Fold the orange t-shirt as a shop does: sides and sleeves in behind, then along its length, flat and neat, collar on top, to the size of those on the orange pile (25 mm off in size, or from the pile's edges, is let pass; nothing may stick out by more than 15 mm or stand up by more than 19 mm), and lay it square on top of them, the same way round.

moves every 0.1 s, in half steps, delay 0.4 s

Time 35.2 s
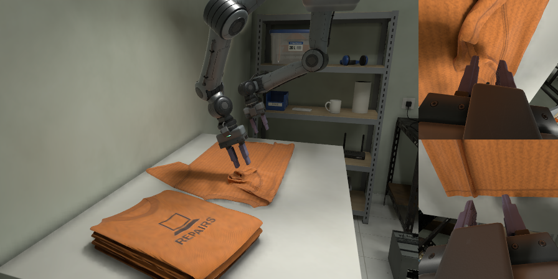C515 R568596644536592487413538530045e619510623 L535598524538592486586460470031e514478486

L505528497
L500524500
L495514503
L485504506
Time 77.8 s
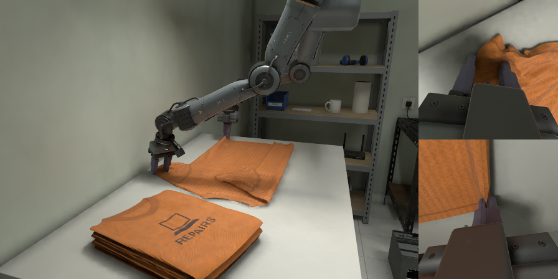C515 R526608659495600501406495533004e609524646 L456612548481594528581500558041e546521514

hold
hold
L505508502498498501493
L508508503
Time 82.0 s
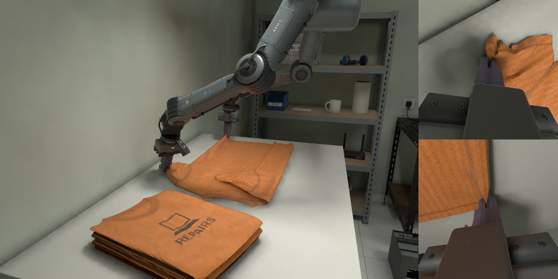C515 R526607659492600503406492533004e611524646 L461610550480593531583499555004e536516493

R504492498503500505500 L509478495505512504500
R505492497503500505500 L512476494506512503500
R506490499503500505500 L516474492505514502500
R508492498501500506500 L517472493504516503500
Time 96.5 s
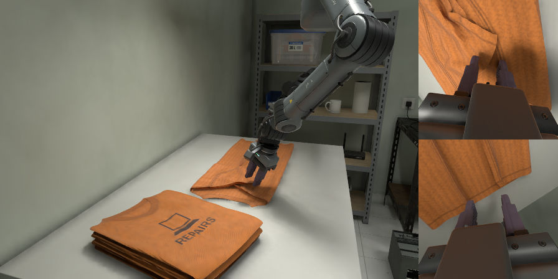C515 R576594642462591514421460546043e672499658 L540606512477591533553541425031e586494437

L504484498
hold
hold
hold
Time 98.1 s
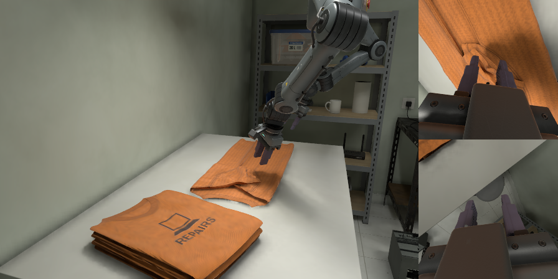C515 R604594665464591520429460557043e700498665 L550597539482591536541541418031e579486454

hold
hold
hold
R499500498500502500500 L498498505499496498500
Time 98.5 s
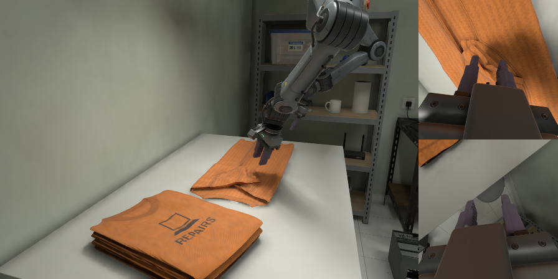C515 R603594663464591520429460557043e699499665 L549597538482591536541541418031e579486453

R500500496497506499500 L497496511499490498500
R499498494497506499500 L494494514499488498500
R499498494497508499500 L496494518500486496500
R498500492497508499500 L492494520500484496500
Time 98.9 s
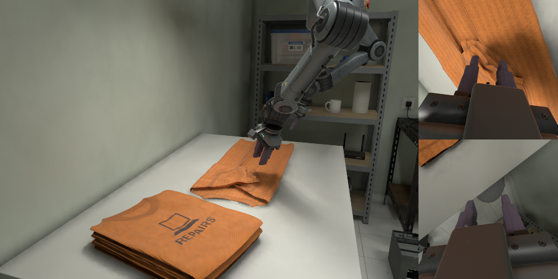C515 R603594663464591520429460557043e700499665 L549597538482591536542540419031e579486453

R499500489497508499500 L490492521498482496500
R499498489496510497500 L492492524497480495500
R499498489496512497500 L494492528499480494500
R497498490496512497500 L493490531499478494500
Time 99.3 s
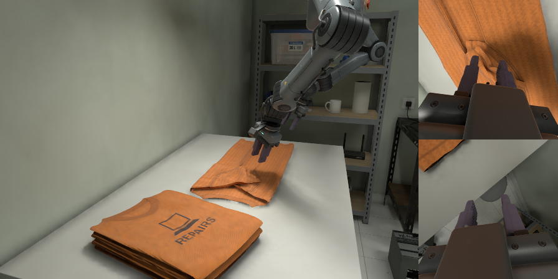C515 R603594662466592520432461562043e700500663 L548596541481592534550539423031e581488455

R498498488496512497500 L493490531499476494500
R498498488495514498500 L492492533496474493500
R498498488495514498500 L492490536496474493503
R498498488496516497500 L493490542498472492500
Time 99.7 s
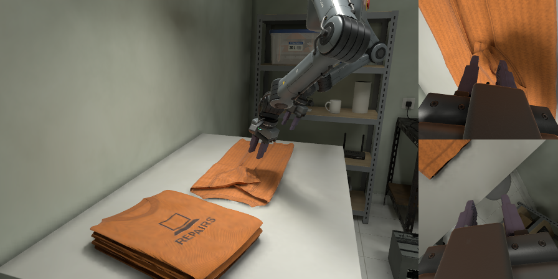C515 R602594659469593520436464568043e699501660 L546594547479593530563536431031e584493458

R498498483495516498500 L493492542498472492500
R498498483494516497500 L493492542498470492500
R500498487494516497500 L493490547498468492505
R497498486495518498500 L494492548498468492500
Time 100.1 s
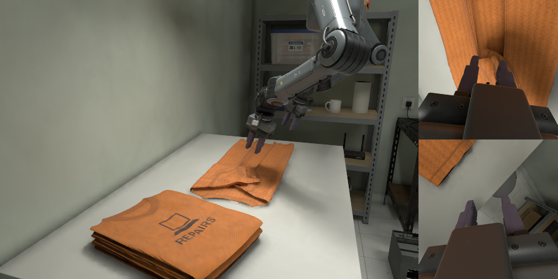C515 R602593657472594520443468576043e698503656 L545592554479595524577531444031e587501464

R499498485495518498500 L493492551498468492500
R498498483494518497500 L493492551497466490500
R498498483494518497500 L494494553497466490500
R496498484494518497500 L495494556497466490500
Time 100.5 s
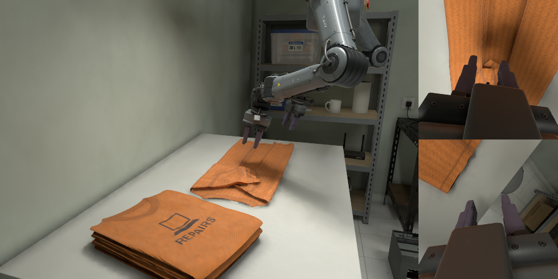C515 R602593653477595519453472584043e697506651 L543590564480596518590525464036e592510475

R495498482494518497500 L495494556495466491503
R497498481494518497500 L496496558495464491500
R498498483494520497500 L496498558498464492500
R498498483494520497500 L498498557501466493500
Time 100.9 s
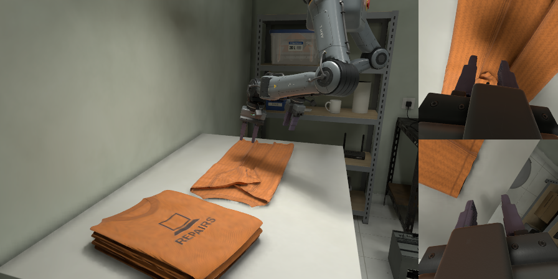C515 R601593650481597517465477591043e695509647 L542588576484598511598518488036e593519489

R498498483494518497500e486512489 L498498557501466493500
R498498483495518498500e486510489 L497500560503466496500
R498498483495518498500e486510494 L498500562504466500500
R497498481494518497500e484510495 L500500561505466502500
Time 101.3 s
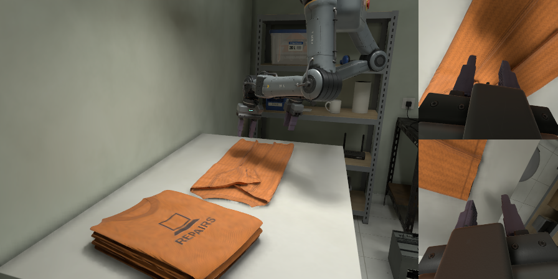C515 R600592646486598515478482596043e692511644 L541588589488599505598511515039e588525503

R498498483494518497500e484510495 L503500562507466501500
R498498483494518497500e486508494 L503500562507466501500
R499498485494516497500e487508496 L504502561505468502500
R497496486495516498500e487508496 L503502562505470502500
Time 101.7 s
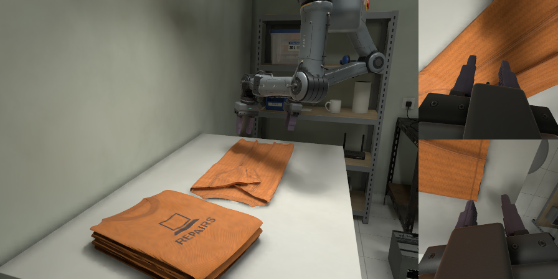C515 R600592642490599512491487599043e690513642 L540588602489599504591509540039e582528515

R497498486496516497500e487510496 L502502560507470501500
R497498486496516497500e488508495 L505502558507470501500
R498498488495514498500e491504496 L504502556505472502500
R500498487494514497500e493506495 L503502555505474502500
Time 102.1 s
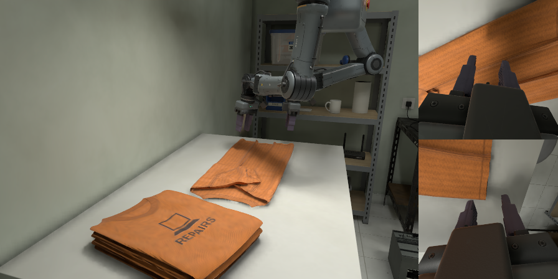C515 R600591638494599509504492600043e687515641 L541588615486599506578507562039e576528525

R499498489496512497500e491506496 L505502549504478500500
R499500494497506499500e495502498 L504500529503486501500
Re499500498 Le488498499
Le484500486
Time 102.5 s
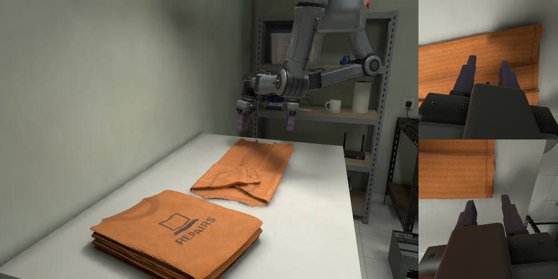C515 R599591635496600506516495599043e684517640 L542589628484598507562505578039e574527537

R499500498 Le485498488
hold
Le488500495
R501500497500502500500 L501500506502498499503
